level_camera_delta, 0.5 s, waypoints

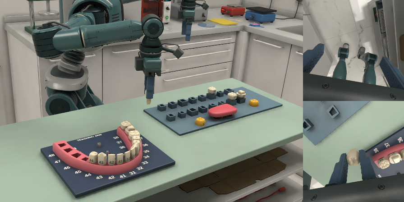R 14 438 1093, 0 100 0, 18 0 -98, 23. L 180 400 1740, 0 100 0, 7 0 -100, 110. Base. Camera 560, 2 39 92, 100 -5 0

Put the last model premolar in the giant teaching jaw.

R398501328500551501477 L500500500 B500500500
